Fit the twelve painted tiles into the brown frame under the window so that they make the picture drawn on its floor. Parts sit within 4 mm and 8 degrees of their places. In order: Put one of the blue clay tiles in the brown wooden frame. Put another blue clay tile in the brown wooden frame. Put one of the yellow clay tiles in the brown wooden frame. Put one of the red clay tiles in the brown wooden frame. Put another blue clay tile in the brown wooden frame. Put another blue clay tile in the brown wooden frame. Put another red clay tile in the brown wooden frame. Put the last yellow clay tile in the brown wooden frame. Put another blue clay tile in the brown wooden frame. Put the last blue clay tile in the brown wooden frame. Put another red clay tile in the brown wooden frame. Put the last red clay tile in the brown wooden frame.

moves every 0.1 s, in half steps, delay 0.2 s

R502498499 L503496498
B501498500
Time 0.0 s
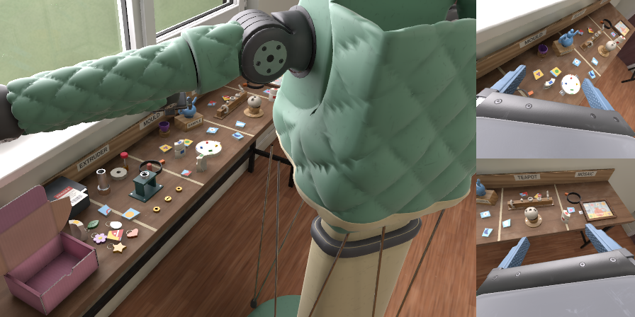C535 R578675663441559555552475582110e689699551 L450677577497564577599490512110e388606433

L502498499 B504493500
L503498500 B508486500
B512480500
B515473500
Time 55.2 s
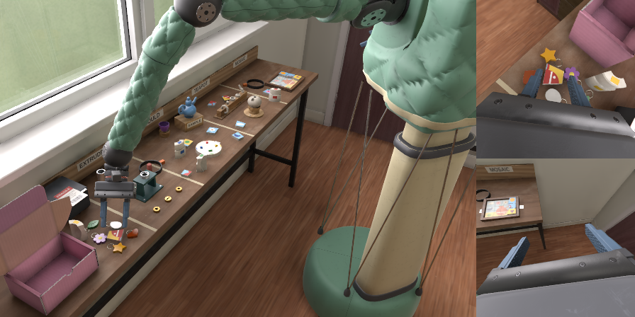C535 R663675772441559555552475582110e774699660 L419724479502574433400501497050e479572522

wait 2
L503496500
L506496501
L506496501
hold
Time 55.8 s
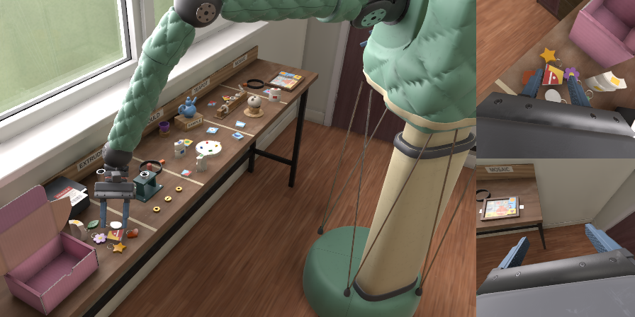C535 R663675771441559555552475582110e774699660 L419724479502574433400501498050e479572522

L503496500
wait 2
L503506498
L502516496
L502518496
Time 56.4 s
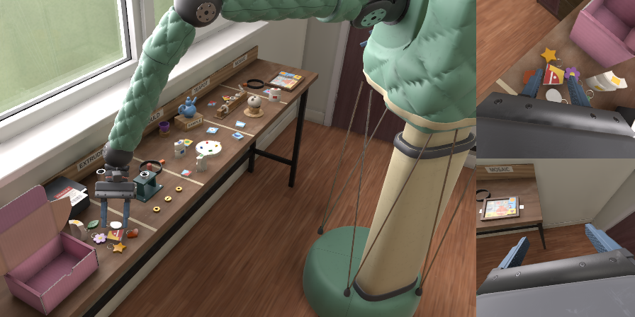C535 R663675771441559555552475582110e774699660 L419724479502574433400501498050e479573522

L502516499498500501500
L503508500
L503502500
hold
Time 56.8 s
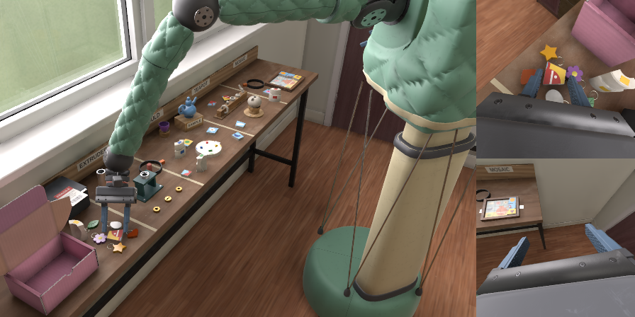C535 R663675771441559555552475582110e774699660 L419728478502574433400500497050e478576524

L504498499501500502487
hold
L502496499
hold
hold
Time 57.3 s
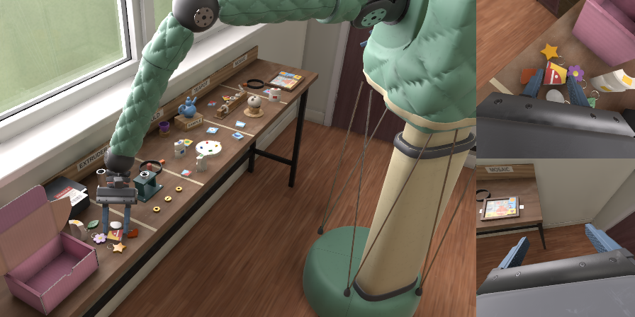C535 R663675771441559555552475582110e774699660 L419728478501574433400500497041e478576524

L502496499500500500495
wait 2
L503484500
L503474500
L503478498
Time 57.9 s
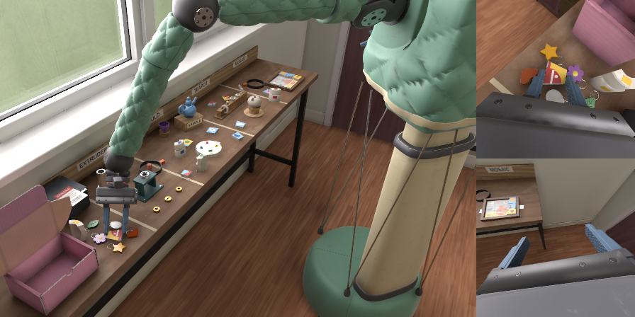C535 R663675771441559555552475582110e774699660 L419728478502574433400500497041e478576524

L503490498
hold
hold
L509482516502504496500
L520468533504510489500
